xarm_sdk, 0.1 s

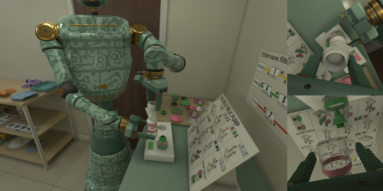R 459 205 944, 38 90 -20, -92 39 1, 80. L 466 200 1084, -1 1 -100, -96 -28 1, 51. Base. Camera 976 12 1366, -88 25 -40, 27 96 0
right.set_servo_cartesian([458.5, 204.6, 944.1, 177.1, 78.4, -115.6])
right.set_gripper_position(618)
left.set_servo_cartesian([465.6, 200.2, 1084.2, 179.5, 0.7, -73.9])
left.set_gripper_position(392)
base.move(0.0, 0.0, 0.0)

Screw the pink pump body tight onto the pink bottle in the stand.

right.set_servo_cartesian([459.3, 204.0, 944.7, 176.4, 78.5, -115.3])
left.set_servo_cartesian([465.7, 200.2, 1084.3, 179.5, 0.7, -74.2])
left.set_gripper_position(316)
base.move(0.0, -0.1, 0.0)
